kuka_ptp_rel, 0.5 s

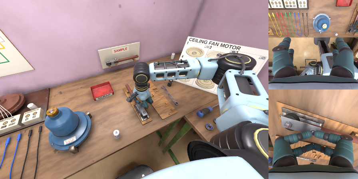R joints 92 57 -101 119 84 -85 44, 414 -216 41, 2 -8 -100, 95 31 -1, 3, tips 19 -10 108, 19 10 109, -19 5 107, -19 -5 107. L joints 161 30 -130 70 -38 115 -61, 412 241 459, 0 0 -100, 0 -100 0, 112, tips 19 66 131, 19 -66 131, -19 -66 131, -19 66 131. Torso joints 617. Base. Head -25 47. Camera 125 -34 517, 62 -29 -73, -42 -91 0

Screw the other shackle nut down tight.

R: PTP_REL {A1 -0.12, A2 -0.01, A3 0.35, A4 0.19, A5 5.18, A6 -0.01, A7 62.97}
R: GRIP(0.0)
R: SET_index({index_x 0.0, index_y -1.0, index_z -1.0})
R: SET_middle({middle_x 0.0, middle_y -1.1, middle_z -1.0})
R: SET_ring({ring_x 0.0, ring_y 1.1, ring_z -1.0})
L: PTP_REL {A1 -0.02, A2 -0.16, A3 0.04, A4 -0.38, A5 0.02, A6 0.22, A7 -0.11}
SET_torso({t1 -1.3})
